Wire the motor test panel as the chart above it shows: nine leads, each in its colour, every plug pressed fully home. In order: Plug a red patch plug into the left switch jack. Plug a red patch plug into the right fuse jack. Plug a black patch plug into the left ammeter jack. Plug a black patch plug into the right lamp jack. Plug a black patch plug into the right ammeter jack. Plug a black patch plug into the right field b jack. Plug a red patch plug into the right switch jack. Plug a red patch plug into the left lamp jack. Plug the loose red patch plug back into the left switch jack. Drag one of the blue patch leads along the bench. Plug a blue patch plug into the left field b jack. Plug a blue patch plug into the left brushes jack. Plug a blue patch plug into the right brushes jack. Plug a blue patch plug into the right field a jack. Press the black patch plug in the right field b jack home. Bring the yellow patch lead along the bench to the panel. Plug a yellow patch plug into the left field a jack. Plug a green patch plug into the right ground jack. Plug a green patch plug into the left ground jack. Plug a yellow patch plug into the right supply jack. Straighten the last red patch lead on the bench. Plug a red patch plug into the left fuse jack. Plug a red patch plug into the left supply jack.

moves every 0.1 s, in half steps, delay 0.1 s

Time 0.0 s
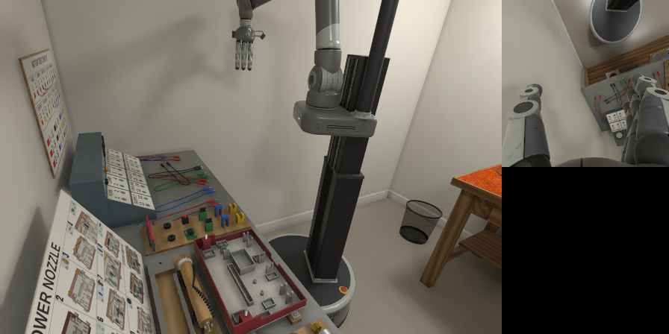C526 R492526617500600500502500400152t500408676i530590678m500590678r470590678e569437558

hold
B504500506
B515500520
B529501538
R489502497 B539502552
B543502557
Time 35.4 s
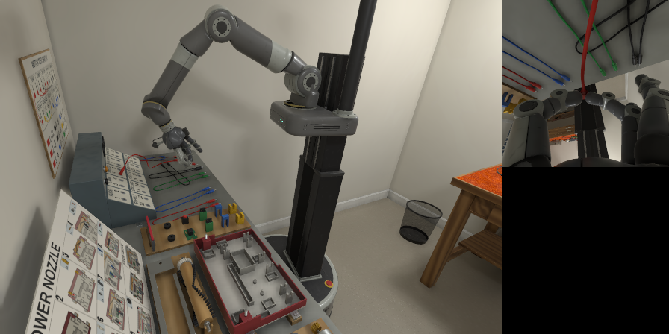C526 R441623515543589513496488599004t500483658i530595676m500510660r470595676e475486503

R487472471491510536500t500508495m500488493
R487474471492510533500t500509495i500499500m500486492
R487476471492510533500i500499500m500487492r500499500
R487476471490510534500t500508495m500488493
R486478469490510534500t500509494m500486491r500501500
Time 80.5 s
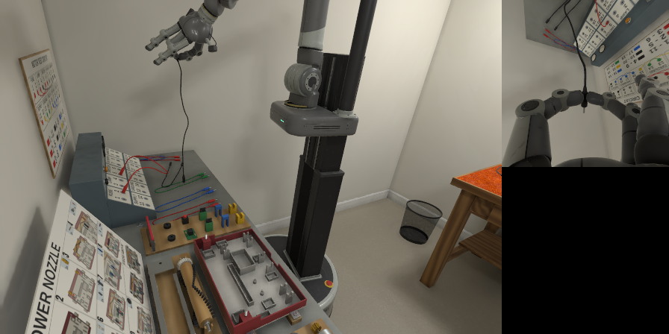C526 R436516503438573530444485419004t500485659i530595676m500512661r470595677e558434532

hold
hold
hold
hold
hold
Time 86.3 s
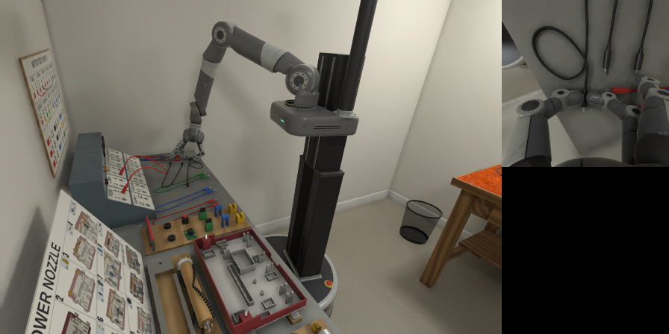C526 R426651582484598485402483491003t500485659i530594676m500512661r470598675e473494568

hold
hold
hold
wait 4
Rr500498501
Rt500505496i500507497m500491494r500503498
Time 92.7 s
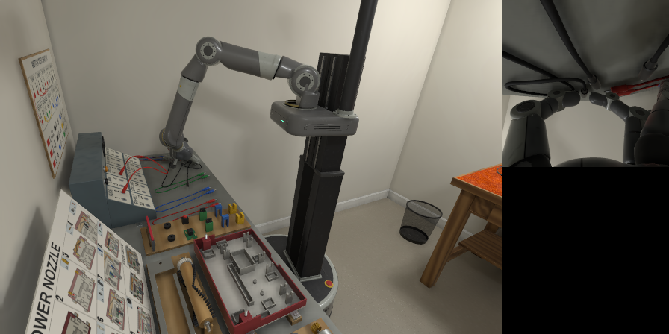C526 R425650575509572569405485528014t500479656i530625657m500516660r470625657e460511535

Rm500495500
Rm500495500
Rm500495500
Rm500495500
Rm500495500
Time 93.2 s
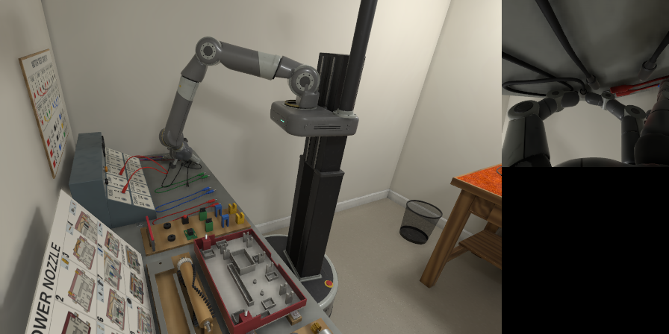C526 R424650575509572569405485528008t500478656i530625657m500509660r470625657e460511535

Rm500498500
Rt500502501i500498502m500498498r500499501
Rt500504501i500493506m500496497r500495504
Rr500492507
Ri500492506r500492507
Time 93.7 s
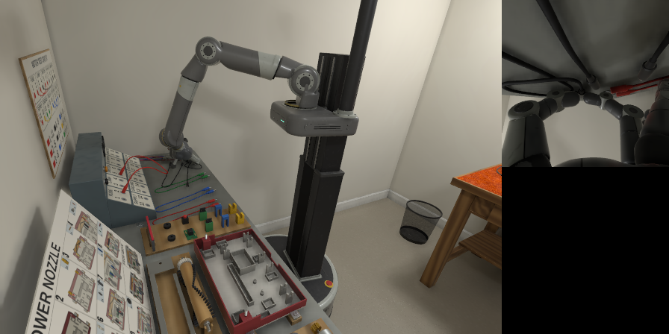C526 R424650575509572569405485528005t500479656i530622660m500507660r470622660e460511535

R497502499i500492506m500495497r500492506
R497494499t500504500i500492506r500494505
R499486498i500492506m500494497r500495504
R502478499i500492505r500495504
R500474500i500492505r500497502
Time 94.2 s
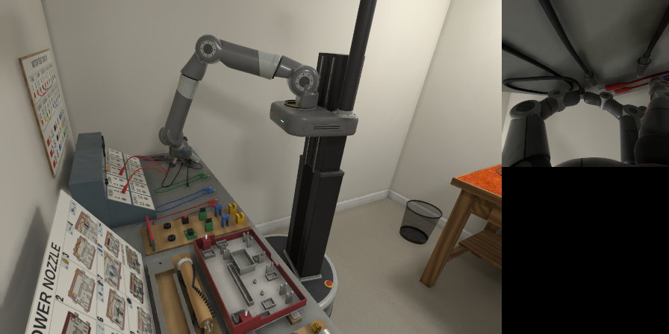C526 R424648575508572569405484528004t500479658i530612667m500507660r470612667e461509535

R501474502i500492505r500499500
R500484500i500492505
R500494500i500493504r500499501
Rr500495503
hold
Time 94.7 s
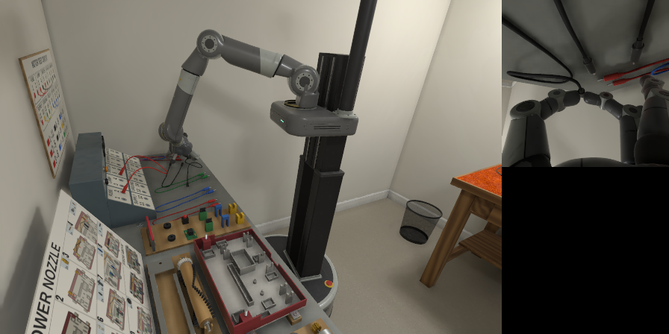C526 R424643575508572569405484528004t500479658i530601673m500507660r470610669e462505535

Rt500505498i500501499m500492496r500500499
R500498500t500510495i500503498m500485491r500501499
R500496500t500514492i500502499m500479485r500498501
R500492500t500515492i500498501m500477484r500493504
R500488500t500516491i500495503m500476483r500493504
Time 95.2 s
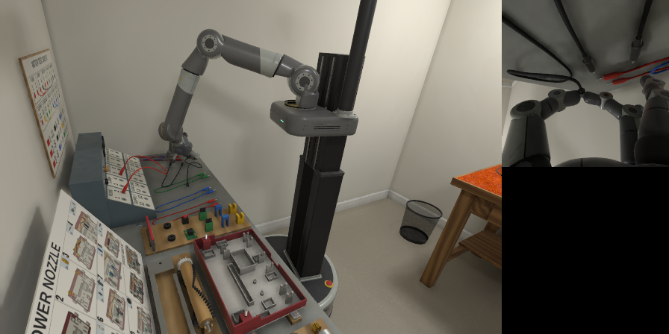C526 R424643575508572569405484528004t500480658i530602672m500507661r470605671e462505535

R500482500i500494503r500494503
R501476497499502503500i500495502r500495502
R496470493497508513500
R489468488496512522500i500498501r500496502
R484470481494514528500
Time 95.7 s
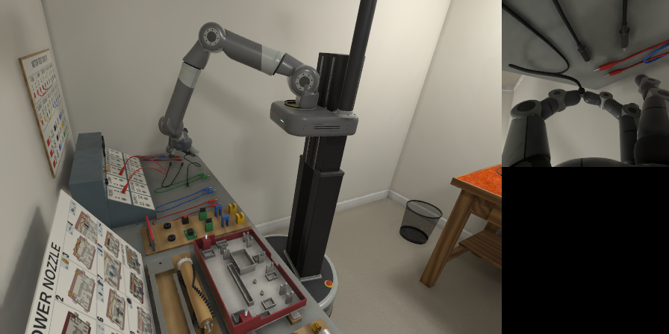C526 R423636574506573568408478532004t500480659i530595676m500507661r470597675e464499535

R481474476493516530500
R477478473493518530500
R474480471493518530500
R473480469491518531500
R473480469490518530500
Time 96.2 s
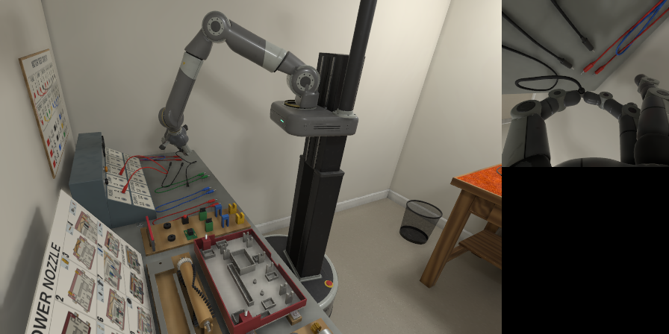C526 R417630567494578563424455548004t500480659i530595676m500507661r470595677e467490530

R472480472490516530500
R470482473490516530500
R471482470490518528500
R470482473490518528500
R470484473490518530500
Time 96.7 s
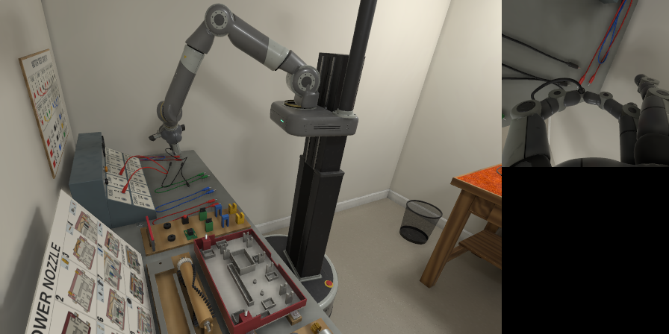C526 R408625558482580557449443564004t500480659i530595676m500507661r470595677e470484525

R470486473490518530500
R470484473488518529500
R468484473488518529500
R470484477490518530500
R471486474490516528500
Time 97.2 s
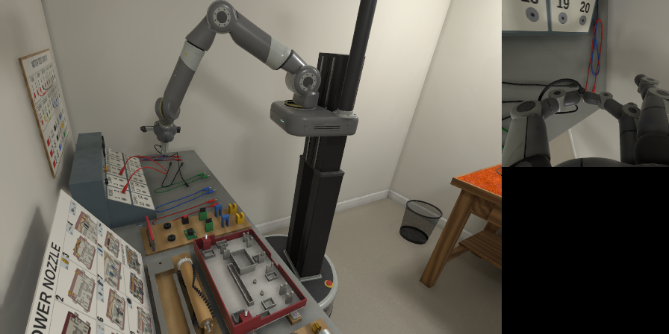C526 R400620551470579553479440577004t500480659i530595676m500507661r470595677e473482518

R469488475488516529500
R469488480489518531500
R471490479488518529500
R470488477488516529500
R469488480489516531500
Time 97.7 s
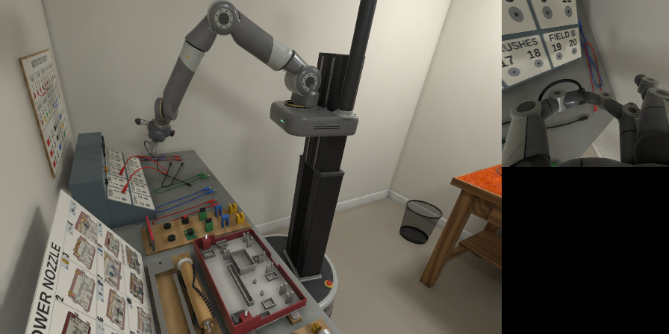C526 R391617544457575550509448585004t500480659i530595676m500507661r470595677e475482508

R470490481489516531500
R470492481486514530500
R471494483486514530500
R472494485487514531500
R472494485487514531500
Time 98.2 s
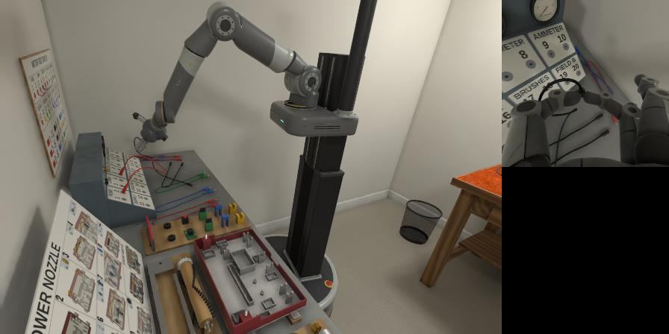C526 R382614539444567548534466587004t500480659i530595676m500507661r470595677e476486497

R472496485486514530500
R470498486486512530500
R471500488485512532500
R470500486485512532500
R473506487484510531500
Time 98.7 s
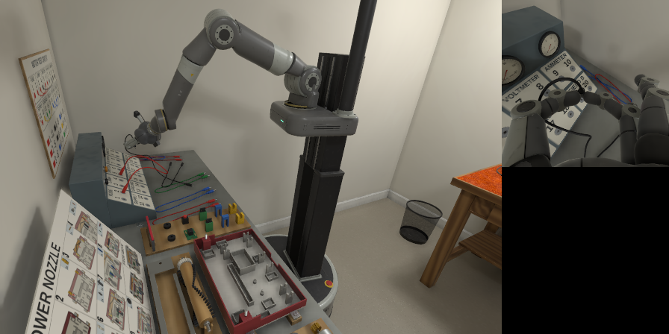C526 R374614535432556548552491585004t500480659i530595676m500507661r470595677e476492492

R471508488482508531500
R470514490482508531500
R470516490484508531500
R475520490487506527500
R479522490487504522500
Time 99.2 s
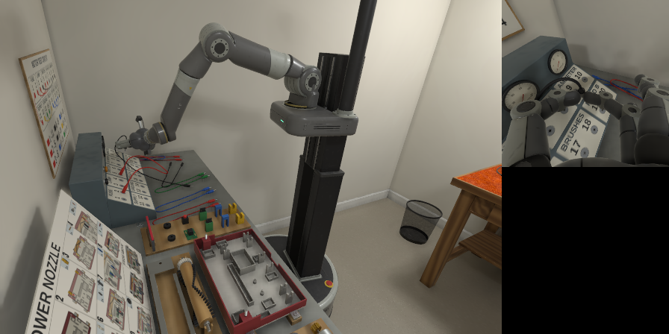C526 R366617532422542546558520579004t500480659i530595676m500507661r470595677e472502491

R483524493489502519500
R488522495493502513500
R494512496496500506500
R497502499499500503500
R501500502
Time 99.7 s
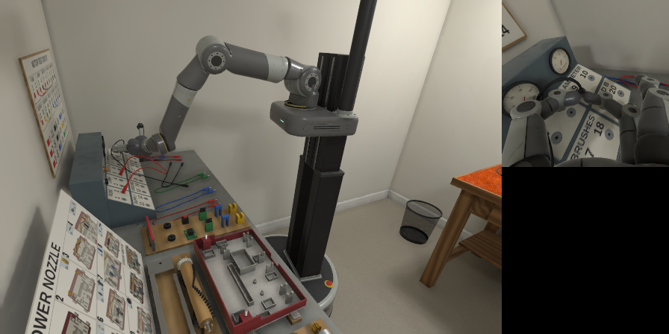C526 R362621530418536545556533576004t500480659i530595676m500507661r470595677e469512491

hold
hold
R502494499502494495500
R502490499501486488500
R501490502501480484500
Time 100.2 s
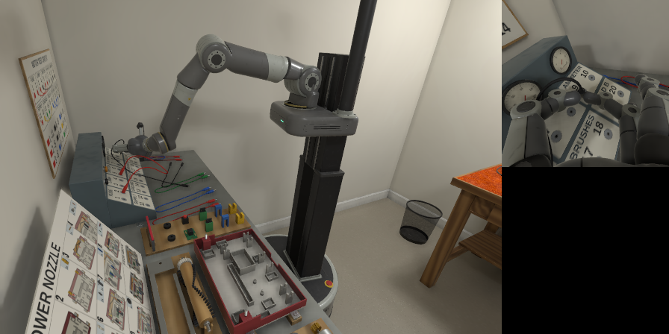C526 R362621530418538543554530578004t500480659i530595676m500507661r470595677e469511491

R500496500503476480500
R499498498505472479500
R498498501504470482500
R497500504504468487500
R498500505506466490500
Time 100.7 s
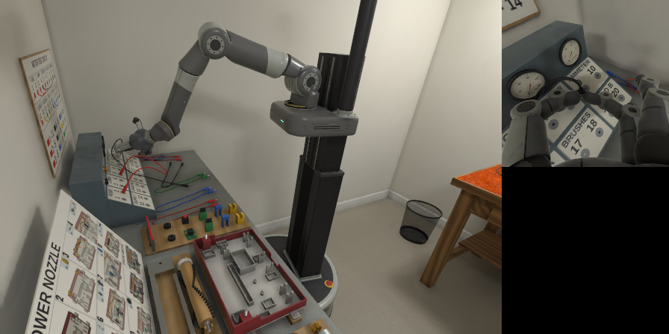C526 R362620530417550524538519591004t500480659i530595676m500507661r470595677e468501501

R498502505508466494500
R497502508506466499500
R501504511505466504500
R500504513505466509500
R500504513505466513500
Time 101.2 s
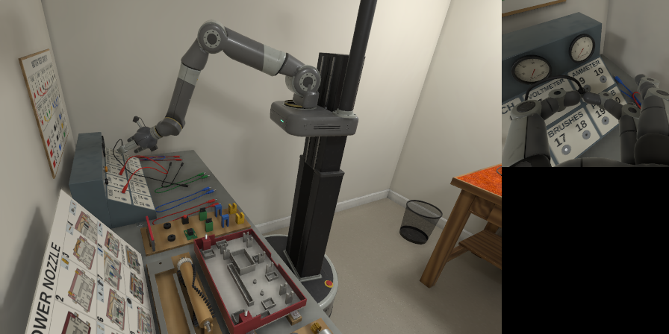C526 R362621532414550501508511599004t500480659i530595676m500507661r470595677e465498518

R501504515505468518500
R501504515504470521500
R503506514502470521500
R503506514501472524500
R501508515501474524500e491554547
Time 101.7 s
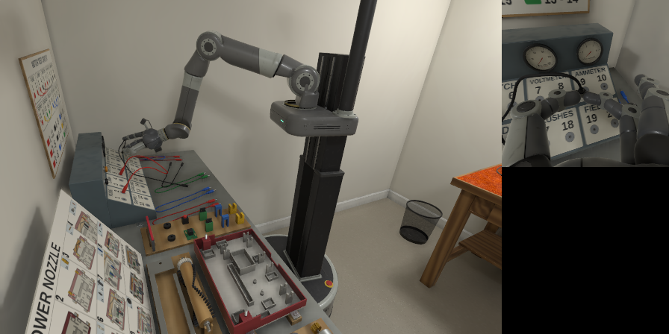C526 R362622535409535478478505597004t500480659i530595676m500507661r470595677e462505535

R502508513502478521500
R500508509500482518500
R499510507500486513500
R496510506501492511500
R496506502
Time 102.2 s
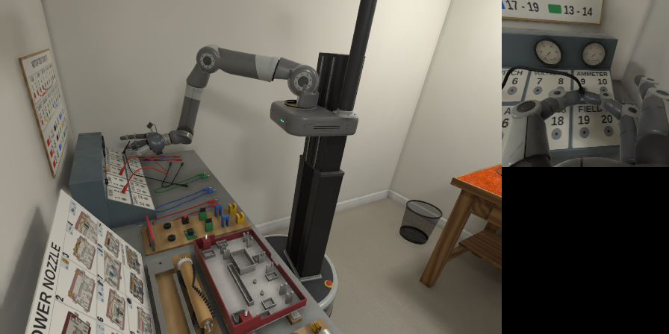C526 R362624537410521463461498592004t500480659i530595676m500507661r470595677e460518546

R500502500
hold
hold
R491490496
R485484492
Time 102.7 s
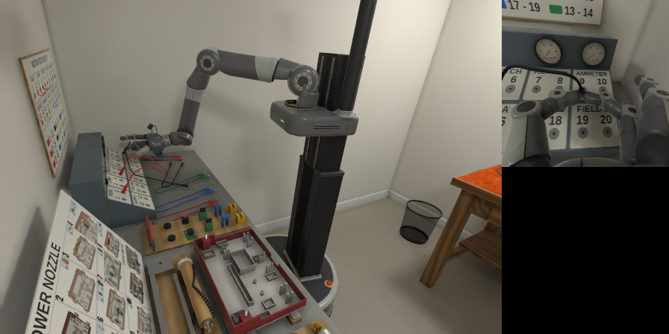C526 R361624537409519462461498592004t500480659i530595676m500507661r470595677e460520547

R484486490
R487494493
R491502496
R495508496
R496508497
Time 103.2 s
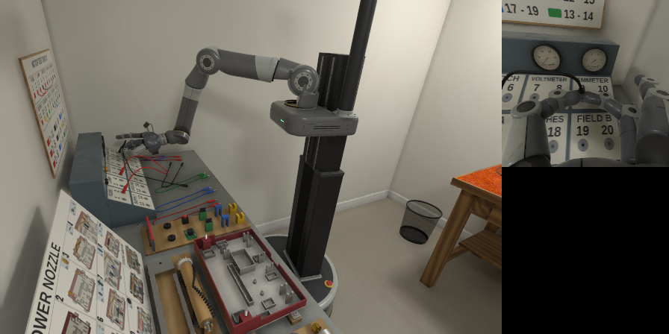C526 R358623535409519462461498592004t500480659i530595676m500507661r470595677e460520545

R496506497
R496506497
R497506499
R499504498
R499502498
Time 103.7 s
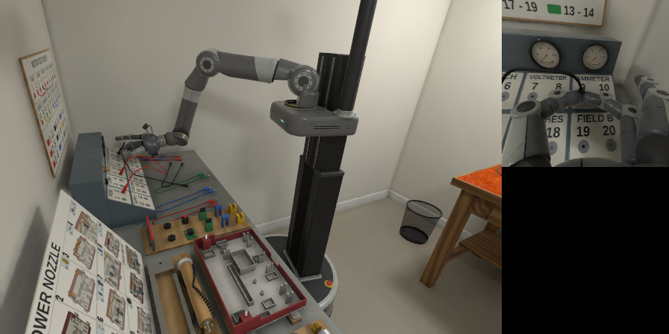C526 R357624535409519462461498592004t500480659i530595676m500507661r470595677e459522545

hold
hold
R496504502t500519488m500472478
R495506503t500520488m500471478
R493508504m500470477
R494510505
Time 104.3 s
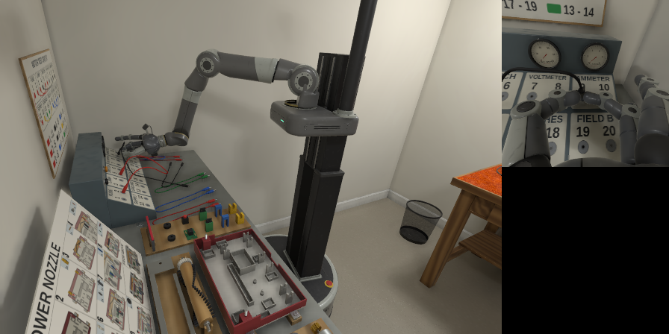C526 R356624535409519462461498592004t500480659i530595676m500507661r470595677e459523545

R495510503t500521487
R495508503500500500500
hold
hold
hold
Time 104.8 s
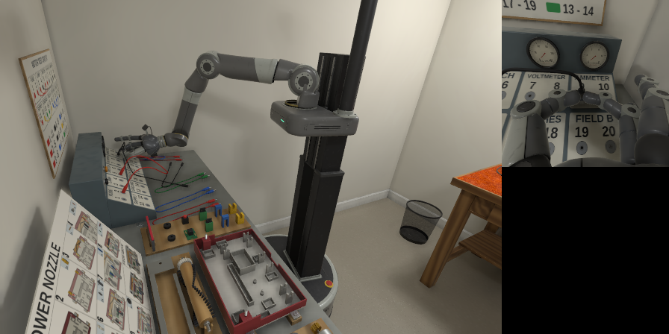C526 R356625535410519461460498592003t500480659i530595676m500506661r470595677e459524546

R496504502t500511494m500484490
R499502503t500500499m500499500
Rt500498500m500501500
R498500501501500497500t500497500m500503500
R497496499507500487500t500496500m500505500
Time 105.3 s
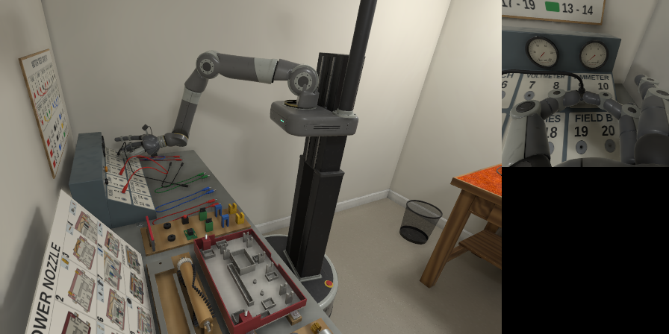C526 R356626536410519462461498592004t500479659i530595676m500506662r470595677e459524546

R499490498512502476500t500494499i500511494m500513499r500511494e500446453
R500486496514502470500t500498499i500519489m500510499r500517491
R500488496514502470500t500501499i500523486r500517490
R499488498514502470500t500505500i500519487r500516489
R499488498516502469500r500514490
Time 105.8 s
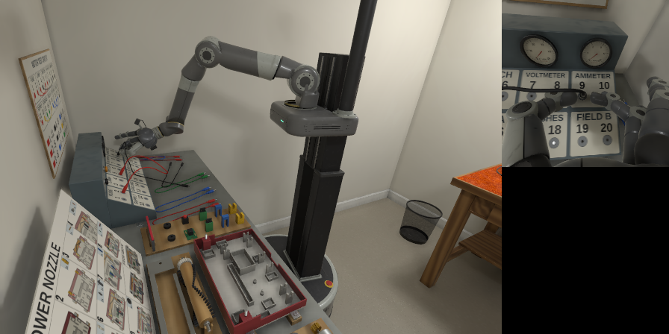C526 R356624535417543466461497592019t500476658i530614665m500518661r470610668e460511536

R500488496516502469500i500507494r500512491
R500490496515502472500i500504496
R497492499509502482500r500503497
Ri500502499
hold
